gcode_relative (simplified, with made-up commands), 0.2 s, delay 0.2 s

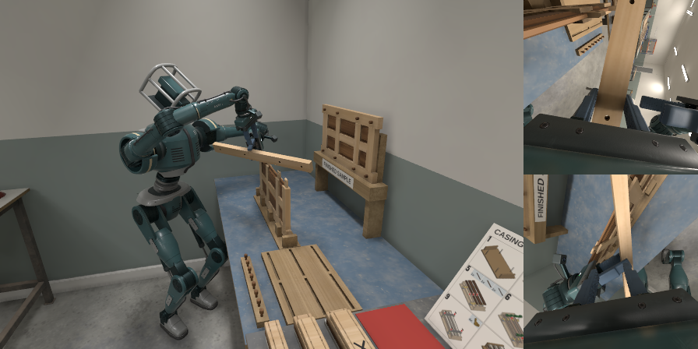R 446 97 411, 0 38 -93, 0 -93 -38, 44. L 439 96 343, 34 -87 -35, 0 -38 93, 45. Base. Camera 1199 -953 692, -53 78 -33, 83 55 -3

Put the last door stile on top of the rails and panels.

T1 G91 G1 X0.2 Y0.1 Z-0.9
T2 G91 G1 X0.0 Y0.0 Z0.0 A0.0 B0.0 C0.0 S34.8
